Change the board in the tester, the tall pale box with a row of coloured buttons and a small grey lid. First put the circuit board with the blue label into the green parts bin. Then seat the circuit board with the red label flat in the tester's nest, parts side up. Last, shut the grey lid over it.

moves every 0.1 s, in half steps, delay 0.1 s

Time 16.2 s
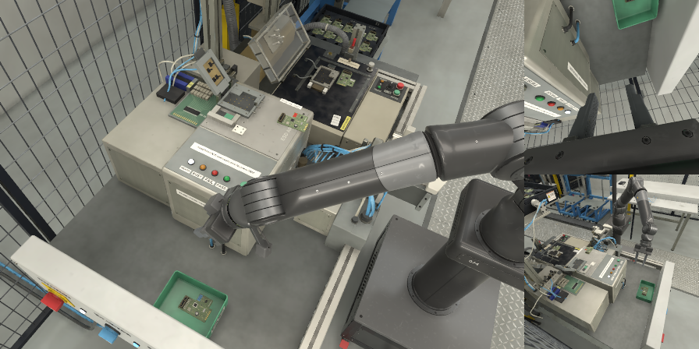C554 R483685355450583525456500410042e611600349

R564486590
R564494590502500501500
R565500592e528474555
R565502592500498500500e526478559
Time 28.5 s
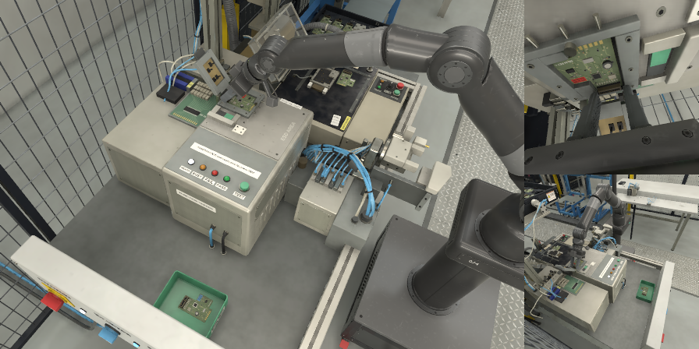C554 R486695461448582526454500411035e605613404

R495434504506500513540
R486408513511502518540
R480426514509500517540
R469452522507500516500
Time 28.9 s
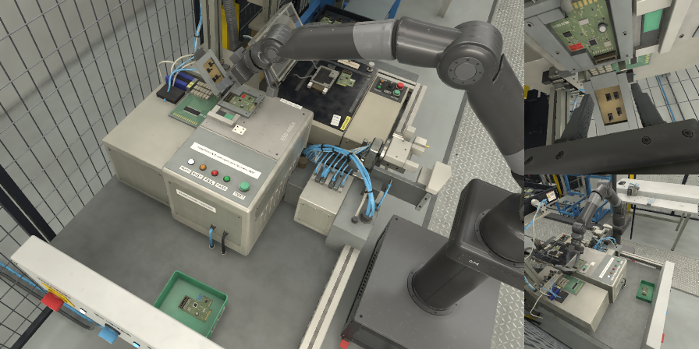C554 R483680463441574531454501411066e608609402

R465450528507500516500
R463460529506500513500
R463470529505500512500
R465486524504500509500
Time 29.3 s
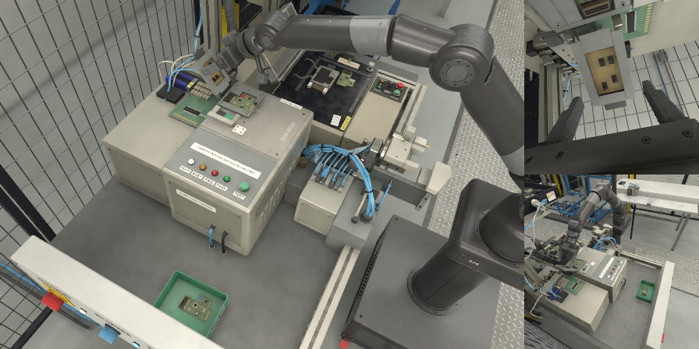C554 R474671470434567535454500411088e605614405

R470504520503500506500
R475518516
R481520510
R490514506
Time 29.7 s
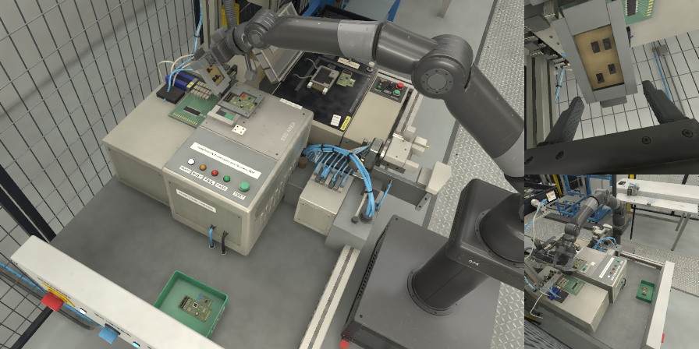C554 R468673474432565535454500411088e600622408

R497506501
hold
hold
R505502499500500500483
hold
